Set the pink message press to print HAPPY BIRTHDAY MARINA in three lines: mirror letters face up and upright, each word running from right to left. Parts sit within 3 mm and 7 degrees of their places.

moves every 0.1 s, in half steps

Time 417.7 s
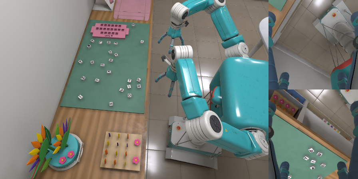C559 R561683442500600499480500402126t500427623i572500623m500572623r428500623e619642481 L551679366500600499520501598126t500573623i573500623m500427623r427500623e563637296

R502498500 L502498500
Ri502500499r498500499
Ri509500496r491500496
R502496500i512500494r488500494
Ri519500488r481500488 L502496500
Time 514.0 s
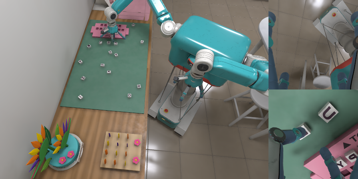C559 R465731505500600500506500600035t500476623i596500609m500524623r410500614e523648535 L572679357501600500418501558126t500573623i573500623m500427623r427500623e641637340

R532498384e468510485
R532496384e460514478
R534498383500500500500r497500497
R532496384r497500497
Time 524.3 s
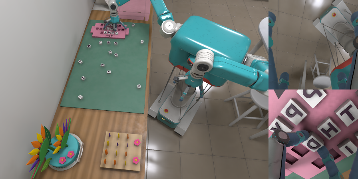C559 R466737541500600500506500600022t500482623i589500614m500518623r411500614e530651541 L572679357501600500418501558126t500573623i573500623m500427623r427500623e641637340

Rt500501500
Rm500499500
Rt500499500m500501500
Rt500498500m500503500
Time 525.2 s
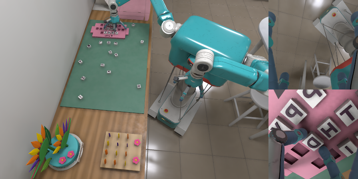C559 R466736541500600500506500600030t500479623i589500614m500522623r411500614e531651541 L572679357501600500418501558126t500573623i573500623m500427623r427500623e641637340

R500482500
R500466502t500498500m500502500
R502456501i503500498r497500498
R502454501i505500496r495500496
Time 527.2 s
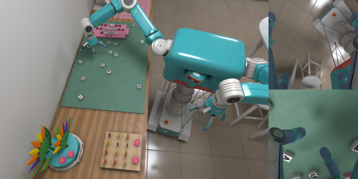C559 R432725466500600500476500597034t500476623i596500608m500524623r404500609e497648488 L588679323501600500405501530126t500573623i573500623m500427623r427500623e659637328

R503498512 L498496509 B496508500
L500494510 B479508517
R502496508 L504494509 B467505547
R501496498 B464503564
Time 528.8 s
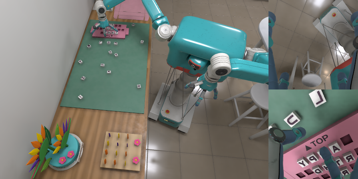C559 R448725513500600500487500599034t500476623i596500608m500524623r404500609e515648526 L587679352501600500409501541126t500573623i573500623m500427623r427500623e658638349

L504496501
hold
hold
hold
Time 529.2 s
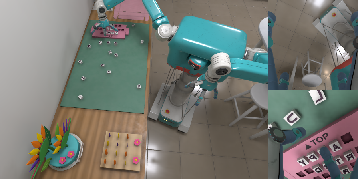C559 R449725513500600500488500599034t500476623i596500608m500524623r404500609e515648526 L587679353501600500409501541126t500573623i573500623m500427623r427500623e658637349

R493500479500504500500 B500500500
R486500458500508500500
R477502427500512500500
R467506401500518500500
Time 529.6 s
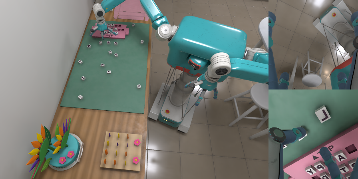C559 R445725502500600500495500600034t500476623i596500608m500524623r404500609e511648523 L587679353501600500409501541126t500573623i573500623m500427623r427500623e658637349

R461508386500520500500
R460506382500520500500
R462506380500522500500
R462506380500522500500
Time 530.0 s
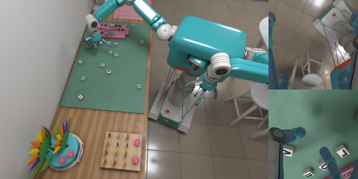C559 R436728476500600500511500599034t500476623i596500608m500524623r404500609e497651511 L587679353501600500409501541126t500573623i573500623m500427623r427500623e658637349

R462506380500520500500
R460506380500520500500
R460506380500522502500
R462504380500522502500
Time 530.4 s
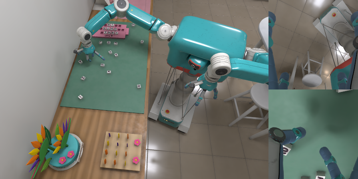C559 R427730450500600501526499597034t500476623i596500608m500524623r404500609e483661496 L587679353501600500409501541126t500573623i573500623m500427623r427500623e658637349

R462504380499522502500e455550402
R460504380499520502500
R463500387500518502500
R469500402500518500500
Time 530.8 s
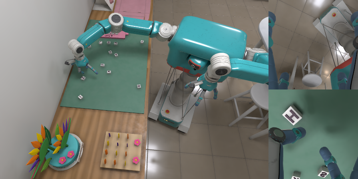C559 R419731425500600500540500591034t500476623i596500608m500524623r404500609e475672473 L587679353501600500409501541126t500573623i573500623m500427623r427500623e658637349

R475500428500514500500 L502496501
R483502453500508502500
R491502478
hold
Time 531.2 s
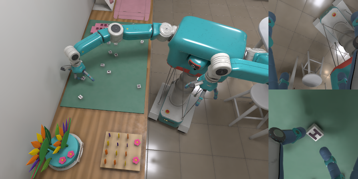C559 R416732416500600501545499589034t500476623i596500608m500524623r404500609e476677456 L587679353501600500409501541126t500573623i573500623m500427623r427500623e658637349

hold
hold
R501514506
R502530508498502500500 L500498502
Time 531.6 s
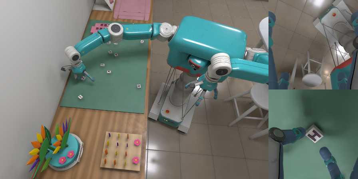C559 R416734416500600500545500589034t500476623i596500608m500524623r404500609e475677456 L587679353501600500409501541126t500573623i573500623m500427623r427500623e658637349

R502534508
R503528503t500504500m500496500
R502516501t500510500m500495500
Rt500505500m500495500
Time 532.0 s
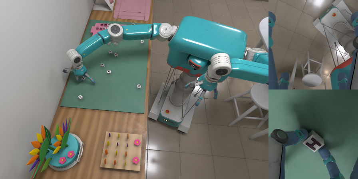C559 R416740417500600500546500589025t500482623i596500608m500521623r404500609e475680458 L587679353501600500409501541126t500573623i573500623m500427623r427500623e658637349

Rt500505500m500495500
R499496504t500504500m500494500
Rt500502499m500497499
Rt500503498i498500502m500496498r503500502
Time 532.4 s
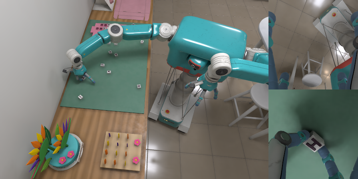C559 R416740417500600500546500589022t500483624i596500608m500519624r404500609e475680458 L587679353501600500409501541126t500573623i573500623m500427623r427500623e658637349

Ri497500503r504500504
Ri496500503r504500504
Ri495500504r504500503
Rm500496498r502500501
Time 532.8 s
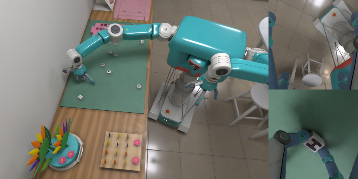C559 R416740417500600500546500589022t500483623i591500612m500519624r409500613e475680458 L587679353501600500409501541126t500573623i573500623m500427623r427500623e658637349

R502494501
R502478501
R501462506
R503456522500498500500
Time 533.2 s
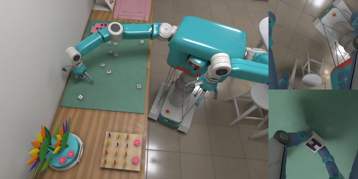C559 R416735418500600500546500589022t500483623i590500613m500519623r412500616e475678459 L587679353501600500409501541126t500573623i573500623m500427623r427500623e658637349

R508462543500494500500
R513476575500492498500
R518490603500490498500
R522498620500488500500
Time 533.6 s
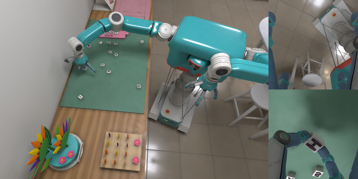C559 R419731435500600500540500592022t500483623i590500613m500519623r412500616e476672475 L587679353501600500409501541126t500573623i573500623m500427623r427500623e658637349

R523500626500486500500
R523498626500486498500 L500498502
R523498626500488498500
R523498626500488500500
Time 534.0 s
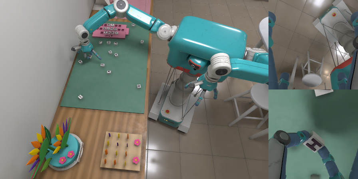C559 R424731462500600500530500595022t500483623i590500613m500519623r412500616e483662496 L587679353501600500409501541126t500573623i573500623m500427623r427500623e658638349

R524498628500488500500
R523498626500488500500e543466554
R523498626500488500500e542474550
R523500624500486498500e541478542
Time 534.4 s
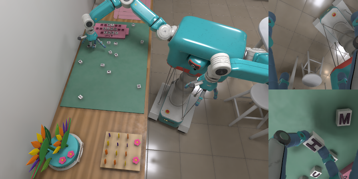C559 R429731489500600500521500598022t500483623i590500613m500519623r412500616e493654508 L587679353501600500409501541126t500573623i573500623m500427623r427500623e658638349

R523498626500486500500e537482536
R523498626500486500500e534488533
R523498624502488500500e528496531
R520500614502488500500
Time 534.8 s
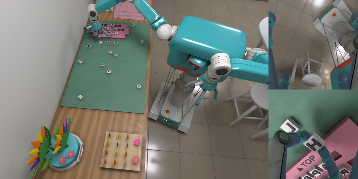C559 R434731516500600500512500599022t500483623i590500613m500519623r412500616e500651515 L587679353501600500409501541126t500573623i573500623m500427623r427500623e658638349

R517502601500488500500
R514506577500492500500
R508510552500494500500
R504506528
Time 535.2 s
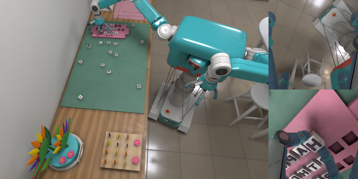C559 R437733530500600500506500600022t500483623i590500613m500519623r412500616e503652519 L587679353501600500409501541126t500573623i573500623m500427623r427500623e658637349

hold
hold
hold
R504504499
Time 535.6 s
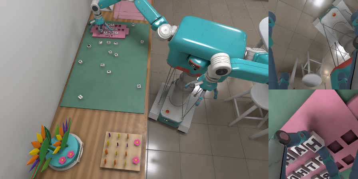C559 R437733531500600500506500600022t500483623i590500613m500519623r412500616e503653519 L587679353501600500409501541126t500573623i573500623m500427623r427500623e658637349

R510508498500502500500
R508508498
R504506499
R500506500
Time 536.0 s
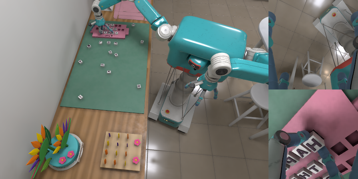C559 R438735530500600500507500600022t500483623i590500613m500519623r412500616e503653519 L587679353501600500409501541126t500573623i573500623m500427623r427500623e658637349

R500506500
hold
hold
hold
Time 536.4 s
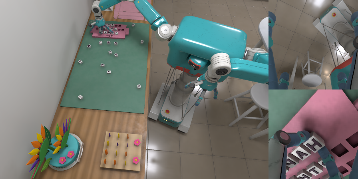C559 R438736530500600500507500600022t500484623i590500613m500519623r412500616e503653519 L587679353501600500409501541126t500573623i573500623m500427623r427500623e658637349

Rt500501499m500498499r498500498
Rt500499500m500499500r499500500
Rt500498500m500501500
Rt500497500m500503500
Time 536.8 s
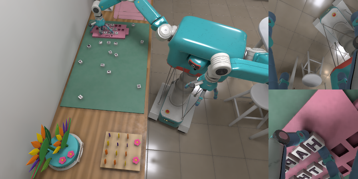C559 R438736530500600500507500600025t500482623i590500613m500520624r412500615e503653519 L587679353501600500409501541126t500573623i573500623m500427623r427500623e658637349

Rt500497500m500504500
Rm500503500
R500498502m500501500
Rt500498500i501500499r499500500
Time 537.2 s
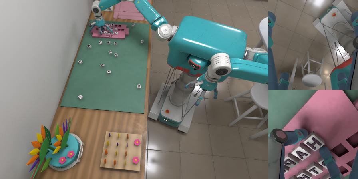C559 R438736530500600500507500600030t500479623i590500613m500523623r412500615e503653519 L587679353501600500409501541126t500573623i573500623m500427623r427500623e658637349

R500490502t500497500i504500497m500501500r495500496
R500474500i505500496r494500495
R497468497500508500500t500499500m500499500r496500497
R493476489500522500500t500501500i503500498
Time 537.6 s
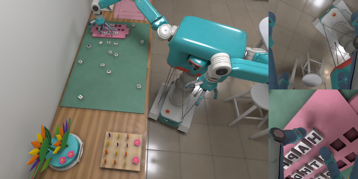C559 R438732530500600500509500600033t500477623i594500610m500523623r408500613e503652519 L587679353501600500409501541126t500573623i573500623m500427623r427500623e658637349

R487488478500542500500t500501500r497500497
R480496468500562500500i501500499r497500497
R476498460500576500500r497500497
R473498455500582500500
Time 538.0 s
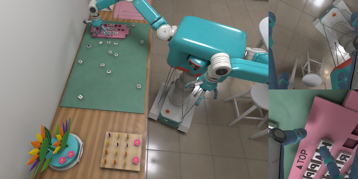C559 R433731522500600500555500583031t500478623i594500610m500522623r405500609e500650515 L587679353501600500409501541126t500573623i573500623m500427623r427500623e658637349

R473498453500586500500i502500498
R473500455500588498500i503500497
R473500455500588498500e477512479
R473498453500588500500e479514482
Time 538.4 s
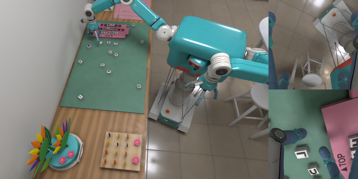C559 R427731512500600500594500533031t500478623i594500610m500522623r404500609e495652509 L587679353501600500409501541126t500573623i573500623m500427623r427500623e658637349

R473496453500588500500i502500498
R473498455502588500500
R471498455502588500500
R471498455500588500500
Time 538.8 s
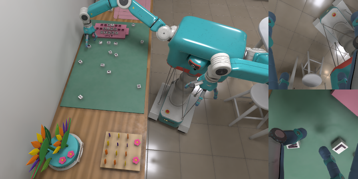C559 R421731502500600500595500469031t500478623i594500611m500522623r404500609e490655504 L587679353501600500409501541126t500573623i573500623m500427623r427500623e658638349

R474498457500584500500
R476498460500576500500
R482500467500562500500
R486504476500546500500
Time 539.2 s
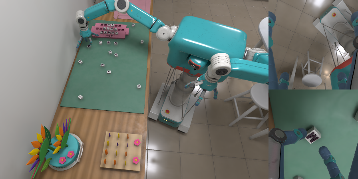C559 R416731494500600500567500426031t500478623i594500611m500522623r404500609e486660500 L587679353501600500409501541126t500573623i573500623m500427623r427500623e658638349

R491504486500528500500
R497502495500512500500
hold
hold
hold
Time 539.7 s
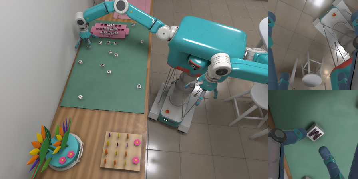C559 R415732493500600500560500420031t500478623i594500611m500522623r404500609e485661499 L587679353501600500409501541126t500573623i573500623m500427623r427500623e658638349

R505512503498498500500
R507524503
R505528503
R502524501t500504500m500495500
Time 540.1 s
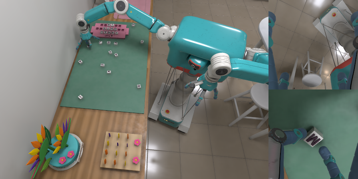C559 R416736493500600499561500421031t500478623i594500611m500522623r404500609e485662499 L587679353501600500409501541126t500573623i573500623m500427623r427500623e658638349

R502514501t500505500m500494500
Rt500505500m500494500
Rt500505500m500495499
Rt500502499
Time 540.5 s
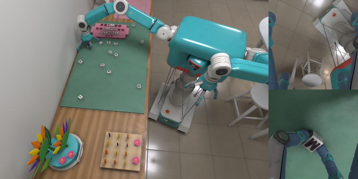C559 R416738493500600500561500421020t500483623i594500611m500516624r404500609e484662499 L587679353501600500409501541126t500573623i573500623m500427623r427500623e658638349

Rt500502499i501500499m500495498r503500502
Rt500502499i499500500r503500503
Rr503500503
Rt500503499r503500503
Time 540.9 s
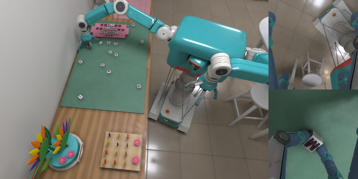C559 R416738493500600500561500421018t500484623i591500613m500515623r406500611e484662499 L587679353501600500409501541126t500573623i573500623m500427623r427500623e658638349

Ri502500499
Rr501500501
R500494500
R500480500
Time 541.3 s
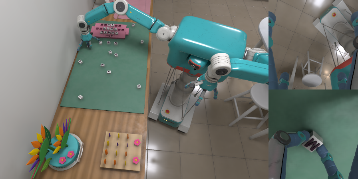C559 R416738493500600500561500421018t500484623i592500612m500515623r408500612e484662499 L587679353501600500409501541126t500573623i573500623m500427623r427500623e658638349

R501464504500498500500i499500500
R505460519500492500500
R511466539500486500500i498500501
R519480563500476500500
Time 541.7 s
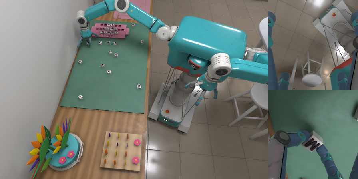C559 R417732495500600500564500423018t500484623i590500613m500515623r408500612e486659501 L587679353501600500409501541126t500573623i573500623m500427623r427500623e658638349

R528492586500468500500
R532498601500462500500e522482526
R533498605500458500500e520488526
R533498605500458500500e518494523
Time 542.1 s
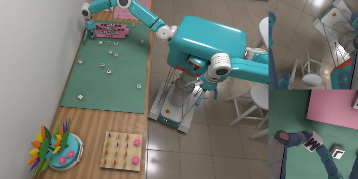C559 R424731517500600499583500445018t500484623i590500613m500515623r408500612e491655506 L587679353501600500409501541126t500573623i573500623m500427623r427500623e658637349

R533498607500458502500
R533498605500458500500
R532496603502458500500
R527498590502462500500
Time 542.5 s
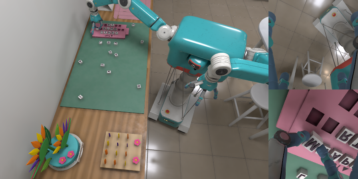C559 R430730537500600500595500469018t500484623i590500613m500515623r408500612e493656509 L587679353501600500409501541126t500573623i573500623m500427623r427500623e658637349

R524500577500470500500
R519500557500476500500e480526486
R513502540502484500500e473524473
R511504530502490500500
